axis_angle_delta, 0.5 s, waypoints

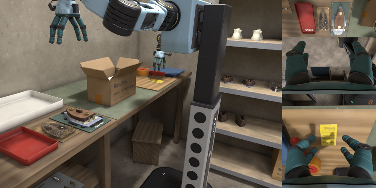R 349 -417 118, 0 0 -100, 0 100 0, 65, tips 18 -40 131, 19 41 131, -19 41 131, -19 -41 131. L 332 461 389, 0 0 -100, 0 -100 0, 112, tips 19 66 131, 19 -66 131, -19 -66 131, -19 66 131. Base. Camera -309 1059 472, 45 -83 -33, -87 -49 3

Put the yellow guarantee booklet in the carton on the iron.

right position: 1.8 -0.1 -8.3; rotation: -0.48 -0.87 0.12 0.3; gripper: 6.4; thumb: 0.0 0.0 -0.1; index: 0.0 0.0 0.0; middle: 0.0 0.0 -0.1; ring: 0.0 0.0 0.0
left position: 0.0 0.0 0.0
base: 0.0 0.0 0.0
